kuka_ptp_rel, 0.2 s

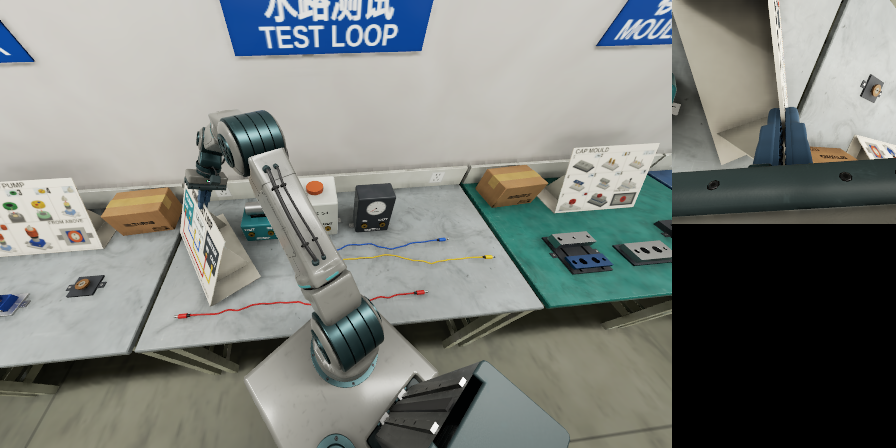R joints 8 45 8 74 28 63 -12, 686 74 263, 4 51 -86, 7 86 51, 3. Torso joints 598. Base. Head -42 50. Camera -19 98 805, 48 -43 -77, -67 -74 0

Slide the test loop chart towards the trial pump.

PTP_REL {A1 -0.80, A2 0.02, A3 -0.95, A4 -0.02, A5 1.51, A6 -2.98, A7 4.64}
GRIP(0.4)
